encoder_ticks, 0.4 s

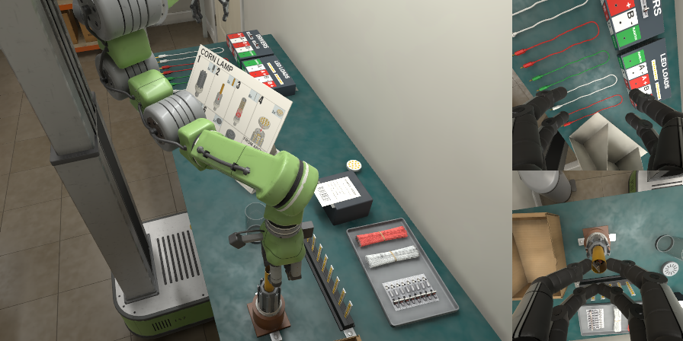R joints 66 -16 81 43 126 141 -24, 254 -577 991, 0 2 -100, 11 99 2, 14, tips 18 -13 146, 18 18 146, -18 6 145, -18 -5 145. L joints 44 -29 89 56 118 158 -132, 370 437 1039, 8 -7 -99, 92 -39 10, 80, tips 18 48 147, 18 -48 147, -18 -48 147, -18 48 147. Torso joints 795. Base. Camera 100 -925 1656, 21 66 -72, 95 -31 -1
2796,1863,2973,2541,3481,3651,1775,14,18,-13,146,18,18,146,-18,6,145,-18,-5,145,2544,1722,3064,2691,3388,3845,543,80,18,48,147,18,-48,147,-18,-48,147,-18,48,147,795,0,0,2048

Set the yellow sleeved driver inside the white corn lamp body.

2796,1875,2871,2585,3543,3563,1838,0,18,-2,141,18,2,140,-18,-8,138,-18,9,138,2544,1723,3064,2691,3388,3845,544,80,18,49,147,18,-48,147,-18,-48,147,-18,48,147,795,0,0,2048
